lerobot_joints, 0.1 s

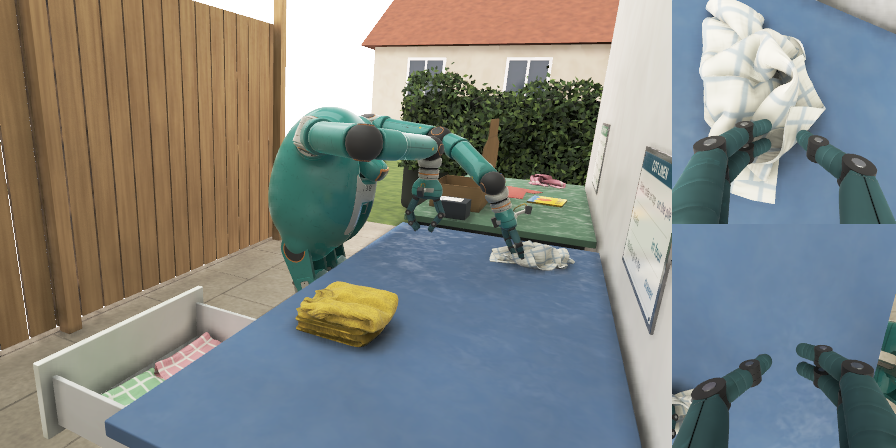R joints 85 63 -72 121 89 -85 -105, 385 -164 936, 0 0 -100, -100 -2 0, 26, tips 0 -22 146, 12 21 147, -12 21 147. L joints 104 7 -113 39 -85 55 -12, 658 -22 860, 43 10 -90, 31 -95 5, 27, tips 0 22 146, 12 -21 146, -12 -21 146. Torso joints 476. Base. Camera 695 -1500 1290, -40 88 -26, 91 42 4
{"right_j1.pos": 85.3, "right_j2.pos": 63.4, "right_j3.pos": -72.2, "right_j4.pos": 121.0, "right_j5.pos": 89.4, "right_j6.pos": -85.1, "right_j7.pos": -105.3, "right_grip.pos": 21, "right_thumb_x.pos": 0.0, "right_thumb_y.pos": -22.0, "right_thumb_z.pos": 145.6, "right_index_x.pos": 11.5, "right_index_y.pos": 21.2, "right_index_z.pos": 146.7, "right_middle_x.pos": -11.5, "right_middle_y.pos": 21.1, "right_middle_z.pos": 146.5, "left_j1.pos": 103.7, "left_j2.pos": 7.1, "left_j3.pos": -112.6, "left_j4.pos": 39.1, "left_j5.pos": -84.5, "left_j6.pos": 54.9, "left_j7.pos": -11.6, "left_grip.pos": 21, "left_thumb_x.pos": 0.0, "left_thumb_y.pos": 22.3, "left_thumb_z.pos": 145.7, "left_index_x.pos": 11.5, "left_index_y.pos": -21.3, "left_index_z.pos": 146.3, "left_middle_x.pos": -11.5, "left_middle_y.pos": -21.5, "left_middle_z.pos": 146.3, "t1.pos": 476.3, "forward.pos": 0.0, "left.pos": 0.0, "turn_left.pos": 0.0}

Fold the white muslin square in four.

{"right_j1.pos": 85.3, "right_j2.pos": 63.4, "right_j3.pos": -72.2, "right_j4.pos": 121.0, "right_j5.pos": 89.4, "right_j6.pos": -85.1, "right_j7.pos": -105.3, "right_grip.pos": 21, "right_thumb_x.pos": 0.0, "right_thumb_y.pos": -22.0, "right_thumb_z.pos": 145.7, "right_index_x.pos": 11.5, "right_index_y.pos": 22.0, "right_index_z.pos": 147.1, "right_middle_x.pos": -11.5, "right_middle_y.pos": 21.0, "right_middle_z.pos": 147.0, "left_j1.pos": 103.5, "left_j2.pos": 6.8, "left_j3.pos": -112.5, "left_j4.pos": 38.6, "left_j5.pos": -84.4, "left_j6.pos": 55.0, "left_j7.pos": -11.9, "left_grip.pos": 20, "left_thumb_x.pos": 0.0, "left_thumb_y.pos": 19.3, "left_thumb_z.pos": 145.7, "left_index_x.pos": 11.5, "left_index_y.pos": -19.3, "left_index_z.pos": 146.3, "left_middle_x.pos": -11.5, "left_middle_y.pos": -19.5, "left_middle_z.pos": 146.3, "t1.pos": 476.3, "forward.pos": 0.0, "left.pos": 0.0, "turn_left.pos": 0.0}
